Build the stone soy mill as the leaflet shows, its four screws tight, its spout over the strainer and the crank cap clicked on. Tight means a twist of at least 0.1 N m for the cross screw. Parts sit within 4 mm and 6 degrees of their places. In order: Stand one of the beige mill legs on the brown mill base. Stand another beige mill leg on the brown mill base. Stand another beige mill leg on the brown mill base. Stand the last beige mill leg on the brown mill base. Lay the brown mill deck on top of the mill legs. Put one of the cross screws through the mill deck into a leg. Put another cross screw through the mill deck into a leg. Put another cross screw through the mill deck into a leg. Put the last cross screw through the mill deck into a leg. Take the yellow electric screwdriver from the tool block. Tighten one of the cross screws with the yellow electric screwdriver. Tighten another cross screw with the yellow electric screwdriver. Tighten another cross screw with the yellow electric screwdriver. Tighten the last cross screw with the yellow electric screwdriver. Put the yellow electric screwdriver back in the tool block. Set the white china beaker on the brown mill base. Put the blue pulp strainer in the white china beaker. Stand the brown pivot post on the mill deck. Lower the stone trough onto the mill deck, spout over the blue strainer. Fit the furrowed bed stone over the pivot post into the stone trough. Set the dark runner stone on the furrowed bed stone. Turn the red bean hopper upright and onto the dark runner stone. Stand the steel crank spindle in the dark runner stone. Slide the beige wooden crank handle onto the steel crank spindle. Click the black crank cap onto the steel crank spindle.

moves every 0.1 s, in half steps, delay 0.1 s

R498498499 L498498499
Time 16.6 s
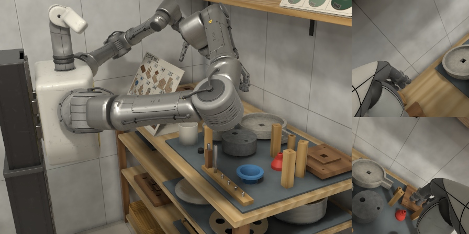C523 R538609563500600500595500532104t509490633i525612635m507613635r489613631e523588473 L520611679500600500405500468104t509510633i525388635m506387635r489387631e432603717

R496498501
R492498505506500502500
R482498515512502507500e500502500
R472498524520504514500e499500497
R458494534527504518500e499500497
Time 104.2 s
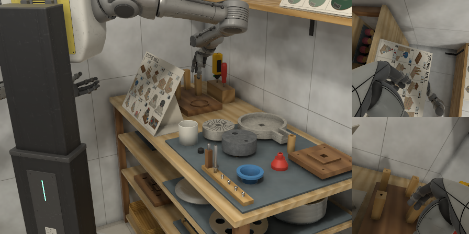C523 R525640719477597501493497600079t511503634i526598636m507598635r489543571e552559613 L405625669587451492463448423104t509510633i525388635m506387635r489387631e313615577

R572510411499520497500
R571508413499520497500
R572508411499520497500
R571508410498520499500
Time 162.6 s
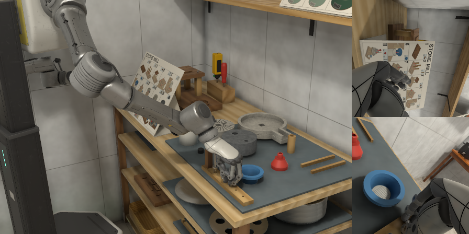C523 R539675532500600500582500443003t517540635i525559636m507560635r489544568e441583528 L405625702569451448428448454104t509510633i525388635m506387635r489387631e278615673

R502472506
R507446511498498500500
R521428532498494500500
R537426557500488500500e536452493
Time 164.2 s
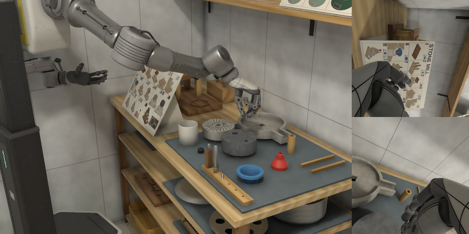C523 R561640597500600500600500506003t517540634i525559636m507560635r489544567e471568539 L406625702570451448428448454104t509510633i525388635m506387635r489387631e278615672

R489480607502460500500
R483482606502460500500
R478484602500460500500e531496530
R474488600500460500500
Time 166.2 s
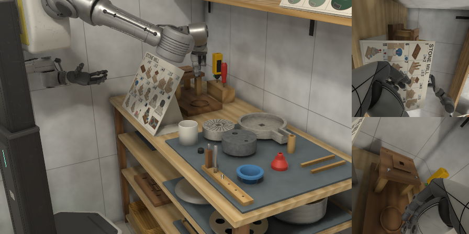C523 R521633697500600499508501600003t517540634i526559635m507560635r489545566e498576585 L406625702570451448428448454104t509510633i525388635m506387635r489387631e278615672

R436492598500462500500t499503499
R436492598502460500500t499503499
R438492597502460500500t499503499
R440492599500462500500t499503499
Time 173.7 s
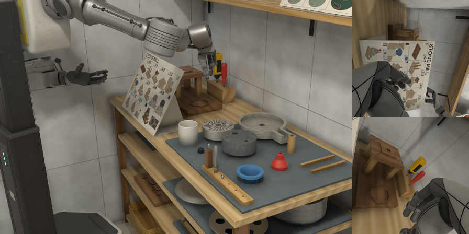C523 R534626661514599505528491596020t516532634i526568635m506568635r489543571e486562553 L406625702569451448428448454104t509510633i525388635m506387635r489387631e278615672

R527492389504532500500
R525494388502532502500
R523494388502532502500
R523496388502532502500
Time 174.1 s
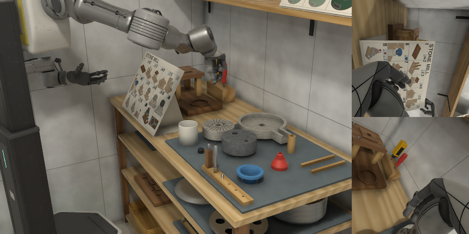C523 R539624641514599505546489588020t516532634i526568635m506568635r489543571e479554542 L405625702569451448428448454104t509510633i525388635m506387635r489387631e278615673

R519498386504532502500
R517500386504532502500
R514502384502534502500
R512504385502534502500
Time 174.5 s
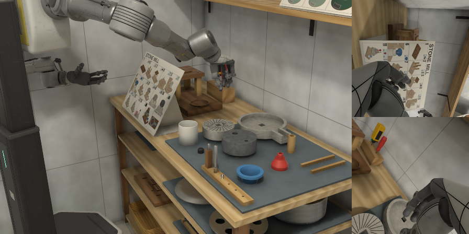C523 R544624614513599505568487573020t516532634i526568635m506568635r489543571e466545530 L405625702569451448428448454104t509510633i525388635m506387635r489387631e278615673

R510508385502534504500
R506512385502534504500
R505516385500536504500
R500520384500538504500
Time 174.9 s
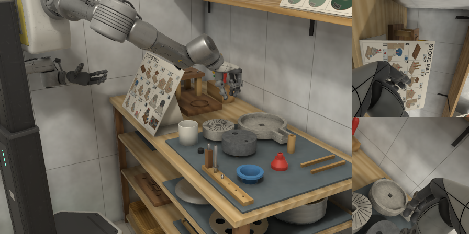C523 R547626590512599505583487554020t516532634i526568635m506568635r489543571e454546523 L405625702569451448428448454104t509510633i525388635m506387635r489387631e278615673

R495526386500538506500
R489534389500538506500
R485542391500538506500
R481550397499536508500e459538489
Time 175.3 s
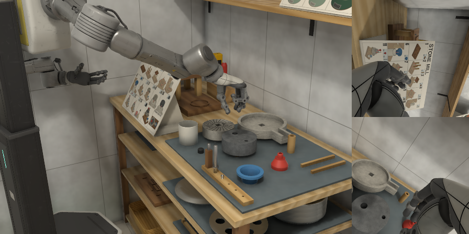C523 R546631570509600504594490533020t516532634i526568635m506568635r489543571e446550519 L405625702569451448428448454104t509510633i525388635m506387635r489387631e278615673

R476560408499536508500e459544493
R471572418497534508500
R466584431497532508500
R465590447497528506500
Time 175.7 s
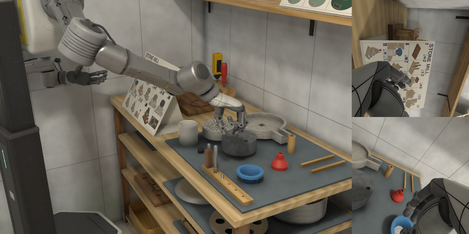C523 R541643550504600502600496508020t516532634i526568635m506568635r489543571e438559518 L405625702569451448428448454104t509510633i525388635m506387635r489387631e278615673

R469592464498522504500
R476584480498514504500
R487566493
R496542500498502500500
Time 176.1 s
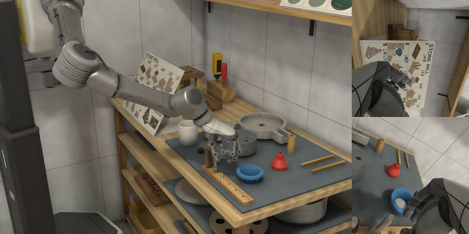C523 R535662541500600501600500492020t516532634i526568635m506568635r489543571e432575521 L405625702570451448428448454104t509510633i525388635m506387635r489387631e278615673

R498518502
hold
hold
hold
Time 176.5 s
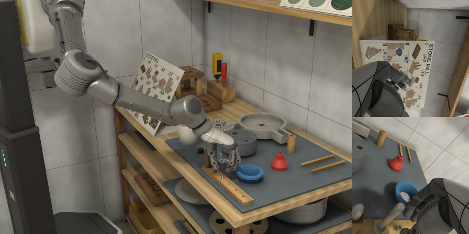C523 R535667540500600500600500491020t516532634i526568635m506568635r489543571e431580523 L405625702569451448428448454104t509510633i525388635m506387635r489387631e278615673

hold
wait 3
R498514504
R498528504t500502500i500498500m501499500
R498534502t501505500i500495500m501495500
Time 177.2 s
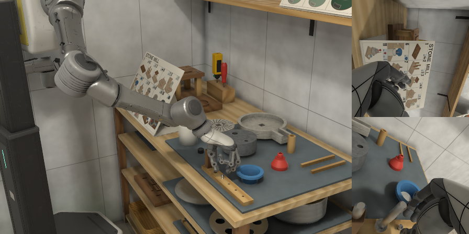C523 R534669541500600500600500491020t516532634i526568635m506568635r489543571e431581524 L405625702569451448428448454104t509510633i525388635m506387635r489387631e278615673

R498528504
R498516502t501505500i500495500m500495500
R498506502t501504500i500495500m500495500
Rt501504500i500495500m500495500
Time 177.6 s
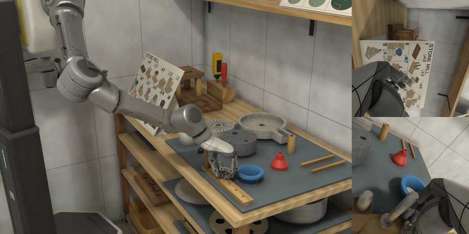C523 R535675541500600500600500491009t516538634i526563636m507563635r489543571e431586526 L405625702570451448428448454104t509510633i525388635m506387635r489387631e278615673

Rt501504500i500494500m500495500
Rt500499500i500494500m500494500
R500500500t500504499i499498499m499498499r500500499
Rr500500498
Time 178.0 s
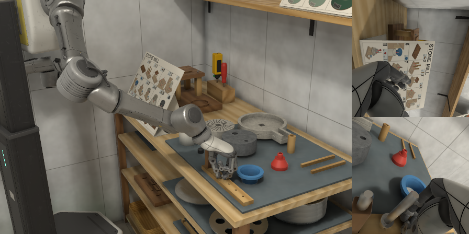C523 R535675541500600500600500491003t516538635i526557636m507558636r489543571e431586526 L405625702569451448428448454104t509510633i525388635m506387635r489387631e278615673

Rr500500497
Rm500500499r500500497
hold
R500494502
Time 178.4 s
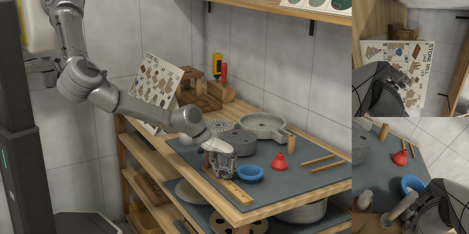C523 R534675541500600500600500491003t517539635i526559636m506559635r489544568e432586526 L405625702569451448428448454104t509510633i525388635m506387635r489387631e278615673

R500472502
R504444502
R516420501498498500500e520432472
R533406505498496500500t500503499r500501499
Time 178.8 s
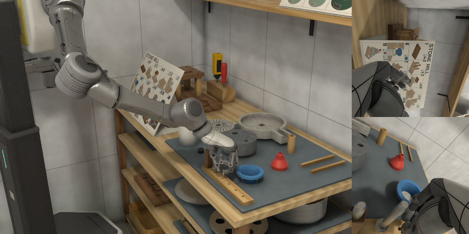C523 R536665541500600500600500491003t517540635i526559636m507559635r489544567e433579523 L405625702569451448428448454104t509510633i525388635m506387635r489387631e278615673

R549404516500492500500
R561410531502488500500
R563422553500486500500
R556436572500484500500
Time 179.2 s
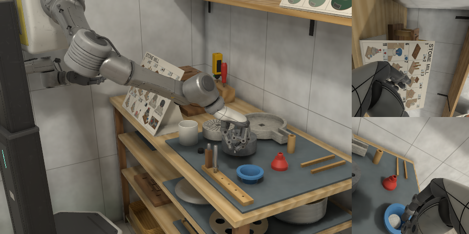C523 R546648545500600500600500498003t517540634i526559636m507559635r489544567e441566521 L405625702569451448428448454104t509510633i525388635m506387635r489387631e278615673

R544450589500480500500
R533458602500478500500t499503499
R521468609500480500500t499503499
R511476611500480500500t499503499
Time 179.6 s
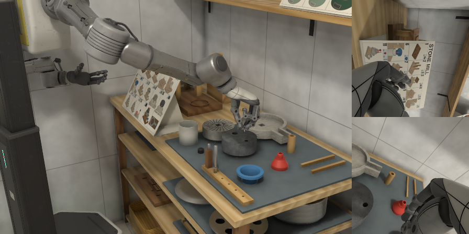C523 R555639564500600500599500512003t517540634i526559636m507559635r489545566e453559524 L405625702570451448428448454104t509510633i525388635m506387635r489387631e278615673

R505482612500480500500t499503499
R499484612500480500500t499503499
R495488613502480500500t499503499e541512531
R491490613502482500500t499503499
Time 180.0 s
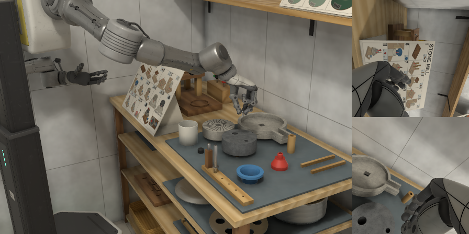C523 R556636590500600499596500528003t517540634i526559636m507559635r489545566e464561532 L405625702570451448428448454104t509510633i525388635m506387635r489387631e278615673

R487490613502482500500t499503499
R486492616502482500500t499503499
R483494614500482500500t499503499
R481494612500482500500t499503499
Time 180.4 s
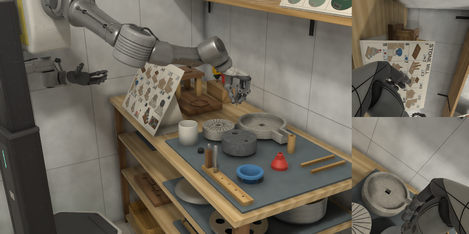C523 R554635614500600499592500539003t517540634i526559636m507559635r489545566e472568540 L405625702570451448428448454104t509510633i525388635m506387635r489387631e278615672

R479494612502482500500t499503499
R477494612502482500500t499503499
R477494610502482500500t499503499
R475494610502482500500t499503499
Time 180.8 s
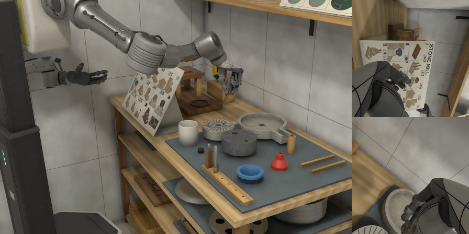C523 R550634635500600500587500550003t517540634i526559636m507559635r489545566e477574548 L406625702570451448428448454104t509510633i525388635m506387635r489387631e278615672

R475496610500482500500t499503499
R473496611500482500500t498503499
R471496611502484500500t498503499
R471496611502484500500t498503499
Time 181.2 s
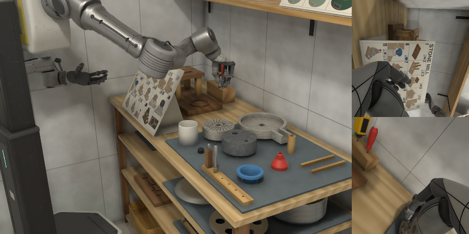C523 R546634658500600499580500560003t517540634i526559636m507559635r489545566e484582562 L406625702570451448428448454104t509510633i525388635m506387635r489387631e278615672

R471496611500484500500t498503499
R471496609500484500500t498503499
R469496609502484500500t498503499
R469496609502482500500t498503499e521512585
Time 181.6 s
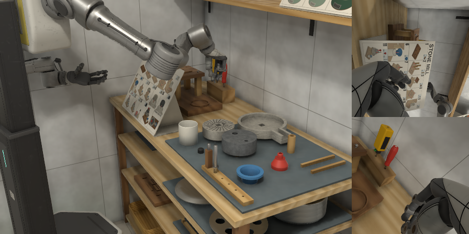C523 R540634681500600500572501569003t517540634i526559636m507559635r489545566e489588579 L406625702570451448428448454104t509510633i525388635m506387635r489387631e278615672

R467496609500482500500t498503499
R467496609500484500500t498503499
R467496609502484500500t498503499
R467496609502484500500t498503499
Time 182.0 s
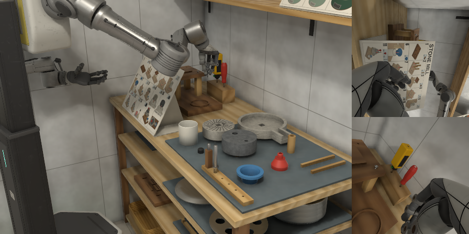C523 R533634707499600499562501579003t517540634i526559636m507559635r489545566e494591603 L406625702570451448428448454104t509510633i525388635m506387635r489387631e278615672

R465496607502484500500t498503499
R465498607502484498500t498503499
R465498607502484498500t498503499
R465498607502484500500t498503499
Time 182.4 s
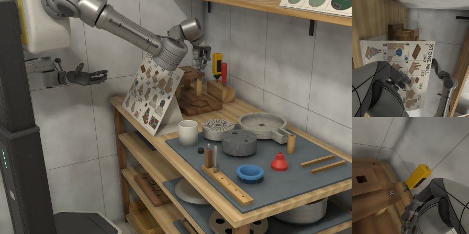C523 R527634728500600500553501585003t517540634i526559636m507559635r489544566e493591618 L405625702570451448428448454104t509510633i525388635m506387635r489387631e278615672

R465498607500484500500t498503499
R467498607502484498500t498503499
R465498607502484498500t498503499e480474600
R465500605502486500500t498503499
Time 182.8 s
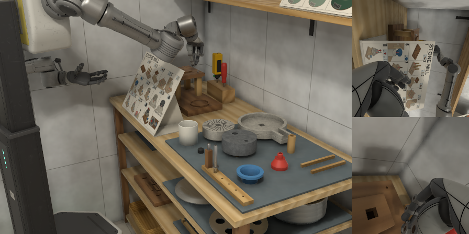C523 R520634750499600499543501590003t517540634i526559636m507559635r489544566e491589639 L405625703570450448428448454104t509510633i525388635m506387635r489387631e278615672

R466502599502486500500t498503499
R469508589502488500500t498503499
R479514564502490498500t498503499
R487518537502494498500t498503499
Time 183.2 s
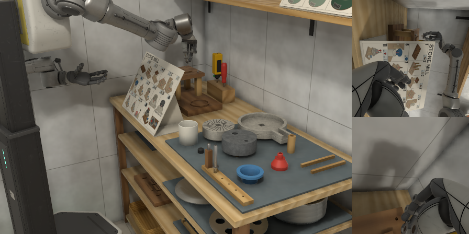C523 R513636772499600499533501594003t517540634i526559636m507559635r489544566e482581664 L405625703569450448428448454104t509510633i525388635m506387635r489387631e278615672

R495514512t498503499
R500504500t498503499
Rt498503499
Rt498503499
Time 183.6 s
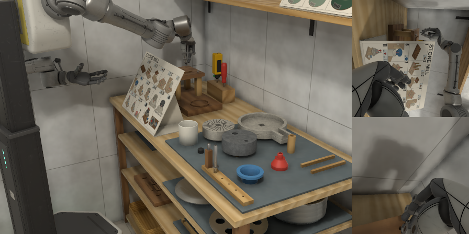C523 R513638774500600500532500595003t517540634i526559636m507559635r489544566e480581666 L405625703569450448428448454104t509510633i525388635m506387635r489387631e278615672

R498498498t498503499
Rt498503499
Rt498503499
R498498496t498503499
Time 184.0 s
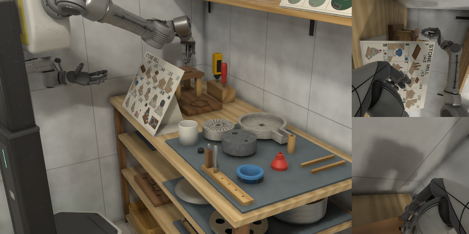C523 R513638775500600500532500595003t517540634i526559636m507559635r489544566e480581666 L405625703569450448428448454104t509510633i525388635m506387635r489387631e278615672

Rt498503499
Rt498503499
Rt498503499
Rt498503499
R498500496t498503499
R498504496t498503499
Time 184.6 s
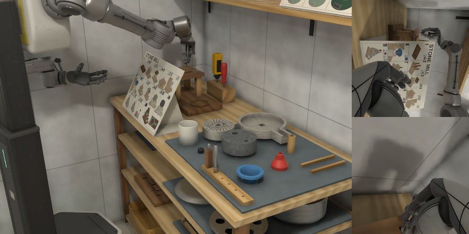C523 R513638774500600500532500595003t517540634i526559636m507559635r489544566e480582666 L405625703569450448428448454104t509510633i525388635m506387635r489387631e278615672

R500508496t498503499
R500506498t498503499
R498504498t498503499
Rt498503499
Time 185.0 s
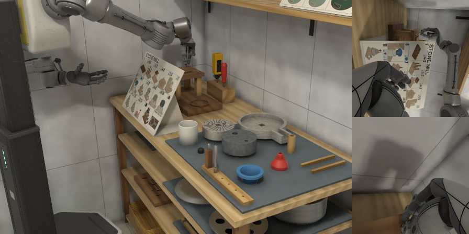C523 R513640774500600500532500595003t517540634i526559636m507559635r489544566e480582666 L405625703569450448428448454104t509510633i525388635m506387635r489387631e278615672

R500498496t498502499
Rt498502499
Rt498503499
Rt498503499
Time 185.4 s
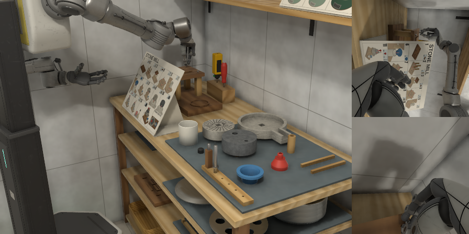C523 R513640774500600500532500595003t517540634i526559636m507559635r489544566e480582666 L405625703569450448428448454104t509510633i525388635m506387635r489387631e278615672

Rt498503499
Rt498503499
Rt498503499
Rt498503499
Rt498503500
Rt498503500
R500498496t498503499
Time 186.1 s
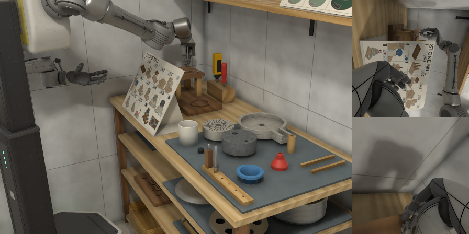C523 R513640774500600500532500595003t517540634i526559636m507559635r489544566e480582666 L405625703569450448428448454104t509510633i525388635m506387635r489387631e278615672

R500500496t498503499
R498504498t498503499
R498504498t498503499
R498504498t498503499
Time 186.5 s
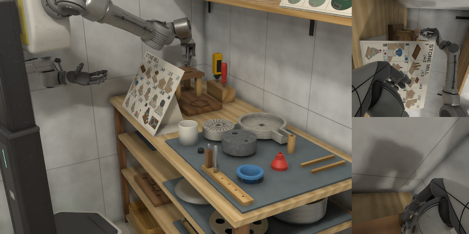C523 R513641774500600500532500595003t517540634i526559636m507559635r489544566e479583666 L405625703569450448428448454104t509510633i525388635m506387635r489387631e278615672

Rt498503499
Rt498503499
Rt498503499
Rt498503499
Rt498503499
R500502498t498503499
